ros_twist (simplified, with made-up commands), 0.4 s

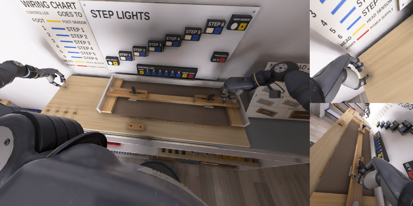R 588 -137 998, 0 1 -100, -5 100 1, 0, tips 15 38 124, 17 52 125, 6 45 63, -10 43 56, -22 42 51. L 311 799 935, 0 0 -100, -95 -31 0, 23, tips 15 -28 124, 24 -65 125, 6 -66 125, -10 -40 66, -21 -39 60. Base. Head 26 56. Camera 114 31 1470, 50 25 -83, 44 -90 0

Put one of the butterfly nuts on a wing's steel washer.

right_twist: {linear: {x: 0.118, y: -0.126, z: -0.001}, angular: {x: -0.02, y: 0.00, z: -0.11}}
right_gripper: {position: 0.000}
right_thumb: {thumb_x: 0.000, thumb_y: 0.000, thumb_z: 0.000}
right_index: {index_x: 0.000, index_y: 0.000, index_z: 0.000}
right_middle: {middle_x: 0.000, middle_y: 0.000, middle_z: 0.000}
right_ring: {ring_x: 0.000, ring_y: 0.000, ring_z: 0.000}
right_little: {little_x: 0.000, little_y: 0.000, little_z: 0.000}
left_twist: {linear: {x: 0.000, y: 0.000, z: 0.000}, angular: {x: 0.00, y: 0.00, z: 0.00}}
left_gripper: {position: 0.023}
left_thumb: {thumb_x: 0.000, thumb_y: 0.000, thumb_z: 0.000}
left_index: {index_x: 0.000, index_y: 0.000, index_z: 0.000}
left_middle: {middle_x: 0.000, middle_y: 0.000, middle_z: 0.000}
left_ring: {ring_x: 0.000, ring_y: 0.000, ring_z: 0.000}
left_little: {little_x: 0.000, little_y: 0.000, little_z: 0.000}
cmd_vel: {linear: {x: 0.000, y: 0.000}, angular: {z: 0.000}}
head: {pan: 0.00, tilt: 0.00}
